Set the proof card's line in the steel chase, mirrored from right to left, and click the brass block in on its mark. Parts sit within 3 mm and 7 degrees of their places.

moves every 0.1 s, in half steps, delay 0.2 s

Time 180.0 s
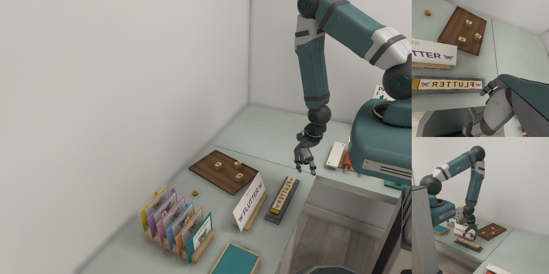C532 R584679462513586450472551581048t515504624i515590625m506544574e578533481

done
